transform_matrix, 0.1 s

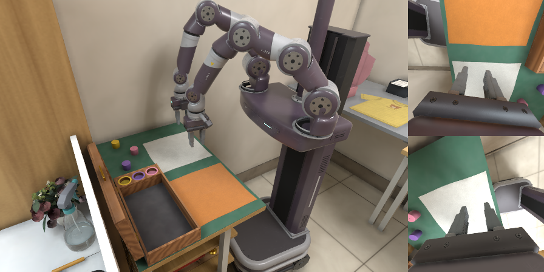R 370 -293 112, -1 0 -100, -100 1 1, 38. L 372 -97 112, -1 0 -100, 100 -1 -1, 37. Base. Camera 673 717 710, -32 -77 -55, -93 37 1
right matrix: -0.014 -1.000 -0.010 0.370 -1.000 0.014 0.002 -0.293 -0.002 0.010 -1.000 0.112; gripper: 0.038
left matrix: 0.012 1.000 -0.008 0.372 1.000 -0.012 0.004 -0.097 0.003 -0.008 -1.000 0.112; gripper: 0.037
base: 0.000 0.000 0.000

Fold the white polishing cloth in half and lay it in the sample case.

right matrix: -0.014 -1.000 -0.009 0.370 -1.000 0.014 0.002 -0.294 -0.002 0.009 -1.000 0.112
left matrix: 0.012 1.000 -0.007 0.372 1.000 -0.012 0.004 -0.098 0.004 -0.007 -1.000 0.112
base: 0.009 -0.025 0.063
